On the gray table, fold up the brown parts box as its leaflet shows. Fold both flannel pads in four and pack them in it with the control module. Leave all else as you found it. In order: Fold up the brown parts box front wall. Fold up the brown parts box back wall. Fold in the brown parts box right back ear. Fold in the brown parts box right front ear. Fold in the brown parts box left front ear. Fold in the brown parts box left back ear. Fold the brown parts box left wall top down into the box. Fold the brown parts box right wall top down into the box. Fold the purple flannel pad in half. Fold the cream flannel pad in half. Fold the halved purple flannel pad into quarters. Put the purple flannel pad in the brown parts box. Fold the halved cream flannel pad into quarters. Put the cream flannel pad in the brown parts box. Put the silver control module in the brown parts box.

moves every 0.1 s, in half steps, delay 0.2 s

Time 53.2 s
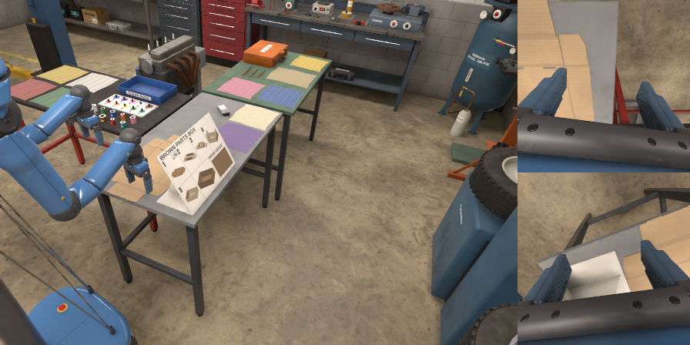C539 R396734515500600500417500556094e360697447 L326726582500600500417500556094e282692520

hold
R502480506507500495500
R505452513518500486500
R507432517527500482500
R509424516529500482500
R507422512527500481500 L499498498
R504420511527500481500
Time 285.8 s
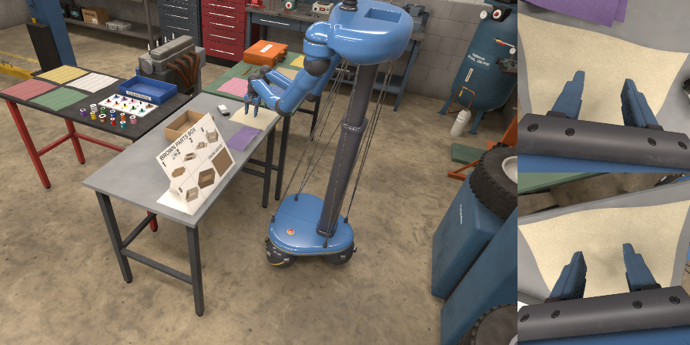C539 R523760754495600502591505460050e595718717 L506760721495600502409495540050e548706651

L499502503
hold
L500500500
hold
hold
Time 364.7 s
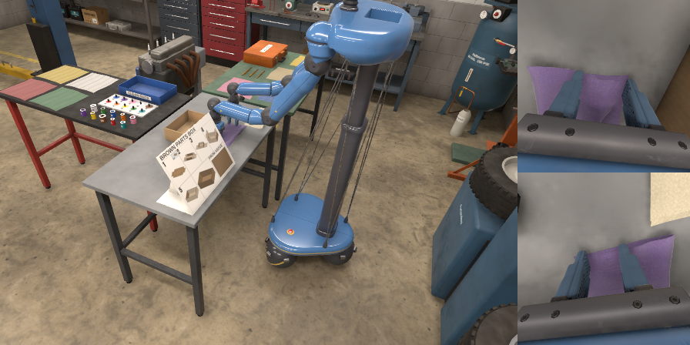C539 R479771709500600500591500459041e558700708 L457771658500600500409500541054e530708627

hold
R499504503
hold
R500502500 L500502500
R500498500 L500498500
R501490502 L500492500
R501482502501500502500 L500486500501500502500
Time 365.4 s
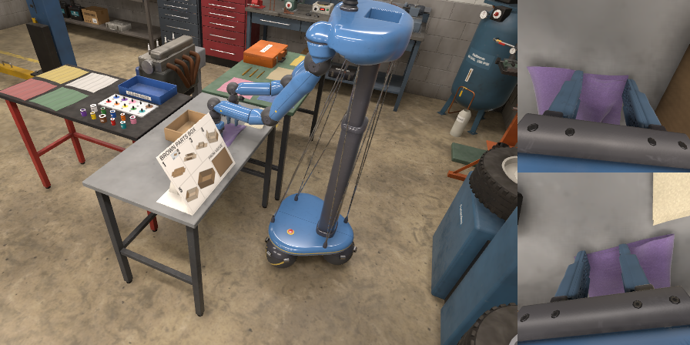C539 R479771709500600500591500459041e557699708 L457771658500600500409500541054e530708627

R503474501502500506500 L503480501502500506500
R505468502503500507500 L504474500
R507472501504500505500 L504478500501500504500
L502490499
R500498500501500502500
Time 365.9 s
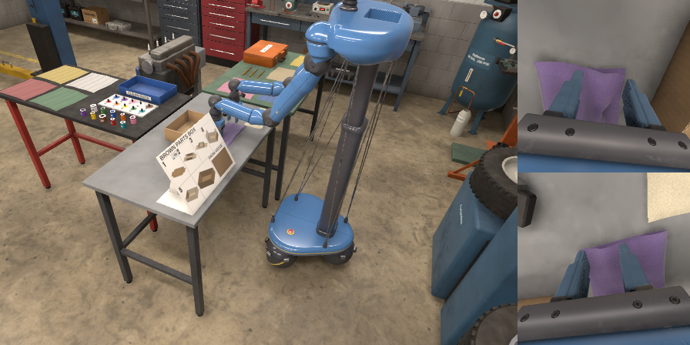C539 R479765710496600502591504459041e561702707 L457766659497600501409497541054e532709626

hold
hold
R500500500
R503496503 L503496501500498500500
R512480514501500504500 L505486507503490501500
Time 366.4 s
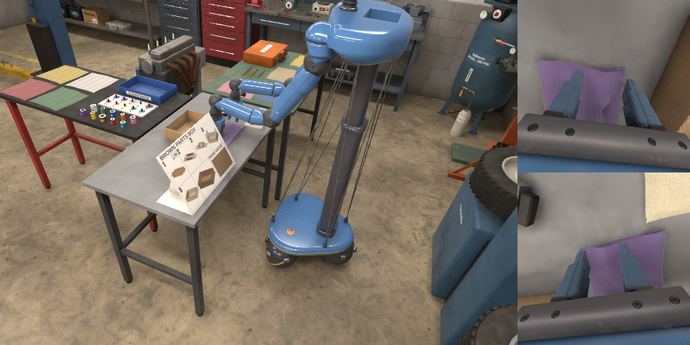C539 R479764710495600503591506459041e562703707 L457766658497600501409497541054e532710626

R519464527503500507500 L510476513503482503504
R523456532504500509500 L513470516503478503500
R526454533504500509500 L514472514501476504506
R526454533506500509500 L514482514503472501500
R526458533506500509500 L513492516504466500508
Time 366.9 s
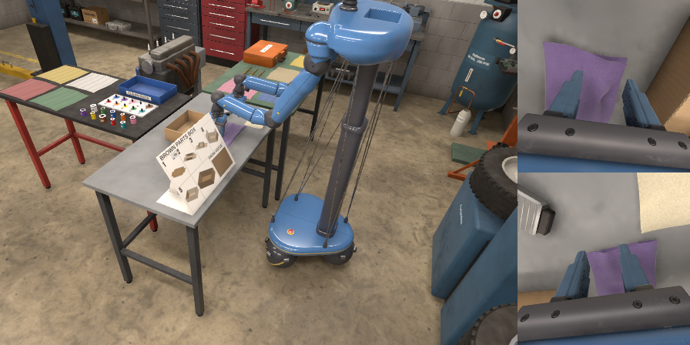C539 R483756716489599505591512459041e568707709 L459761661494600503404494528054e534710626

R533466539504500509500 L513496516502464499500
R541474544503500507500 L513494516502464499500
R545478549503500507500 L511494517504464500500
R548478550506500509500 L513496516504464500504
R547478548506500509500 L513494516502464499500
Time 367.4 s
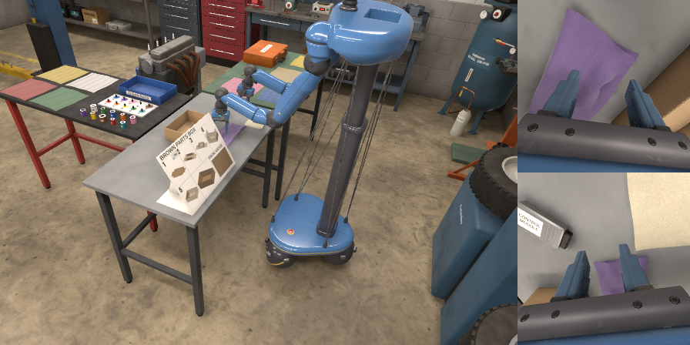C539 R493747726481598509589521460041e579713711 L463758666493600503400493495062e537711627

R545478547503500507500 L513494516502464499500
R545478549503500507500 L513496516504464499500
R545478549505500507500 L513498516504466499503
R545478549505500507500 L513500516502466499500
R545480549503500507500 L513504516501466497500
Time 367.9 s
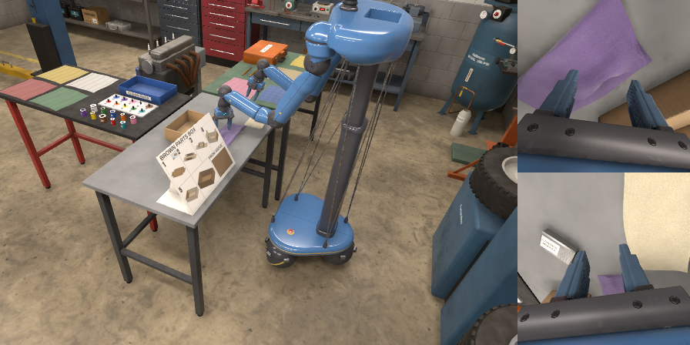C539 R506740740473595512587530461041e591717713 L466757670493600504408495461069e538712628

R550486549502500506500 L512508514501466497500
R551492551504500505500 L512508514501466497500
R551496551 L512508514501466497500
R552496550501502504500 L513508516501466497503
R552494550502502506500 L513508516503466497500
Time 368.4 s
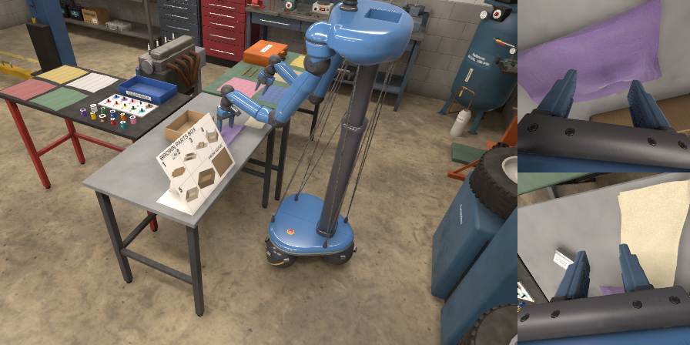C539 R518736752467593515585536462041e601719714 L470759674493600502424497436069e540712629

R552496550501500504500 L513506516504466499505
R551496551501500504500 L512506514501466497500
R551496551503500503500 L512510514501468497500
R551494551503500503500 L509520511500472496500
R549496547501500504500 L506532509500478494500
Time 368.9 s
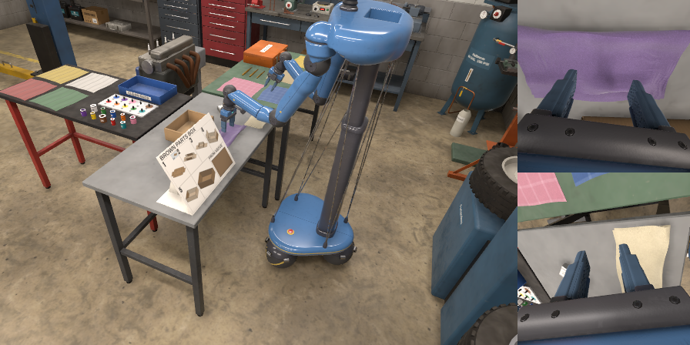C539 R534735768463592516583540462041e608720713 L473761679495600502452499413069e540712631

R531498529 L502534506498488494500
L501530502498496494500
L500524500
L499518498
L499512498500500500500
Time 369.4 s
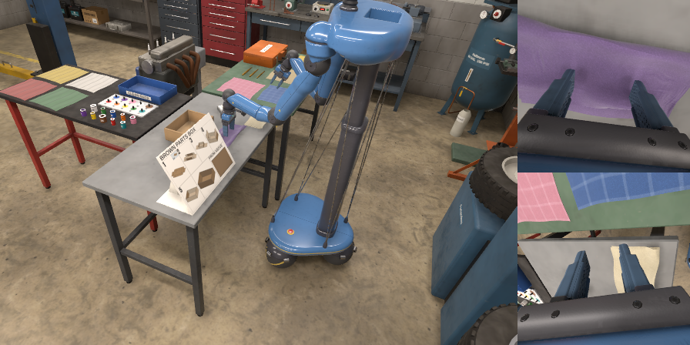C539 R542734776461591517583542463041e610720713 L474769681500600500464500407074e539711633

L500508500
L500506500
hold
hold
hold
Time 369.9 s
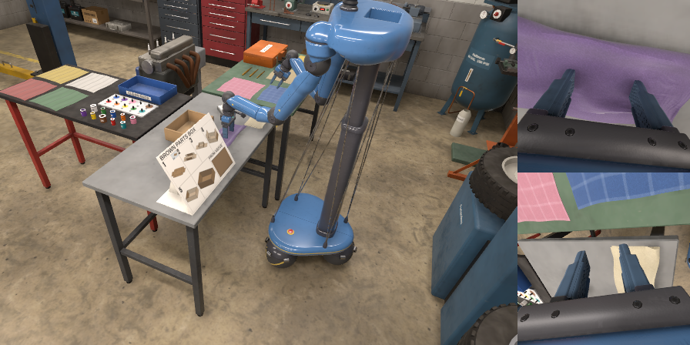C539 R542734776461591517583542463041e610720713 L474772680500600500464500407074e538710633

hold
hold
hold
R498498501
hold
hold
hold
L500506500500500500494
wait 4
